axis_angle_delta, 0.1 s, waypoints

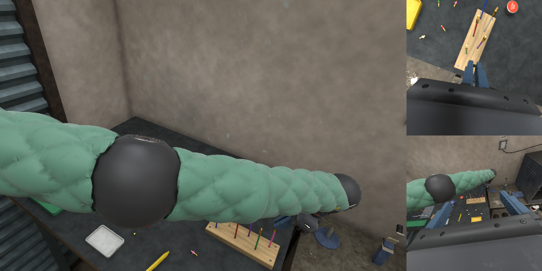R 636 -122 560, 53 78 -34, 83 -55 5, 110. L 954 254 143, -44 23 -87, 45 90 1, 7. Camera 648 -154 727, 12 83 -54, 99 -11 6

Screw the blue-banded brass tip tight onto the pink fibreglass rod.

right position: 0.1 0.1 -0.1; rotation: -0.96 -0.21 -0.21 0.1
left position: -0.1 0.1 0.0; rotation: -0.13 0.08 -0.99 6.0; gripper: 0.0
